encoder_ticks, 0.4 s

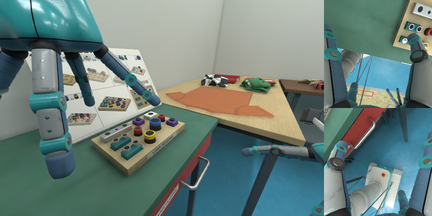R joints 71 82 -106 141 24 -31 -125, 330 -218 791, 35 48 -81, -50 -63 -59, 126, tips 0 -73 123, 96 0 109, 0 73 123, -96 0 109. L joints 96 46 -75 129 -81 84 124, 306 99 940, 0 0 -100, 93 37 0, 126, tips 0 73 123, 94 0 111, 0 -73 123, -95 0 110. Torso joints 381. Base. Head 0 22. Camera 170 0 1010, 93 0 -38, 0 -100 0
2854,2976,840,3654,2322,1699,625,126,0,-73,123,96,0,109,0,73,123,-96,0,109,3143,2574,1195,3518,1129,3004,3458,126,0,73,123,94,0,111,0,-73,123,-95,0,110,381,0,0,2048,2048,2300

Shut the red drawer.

done
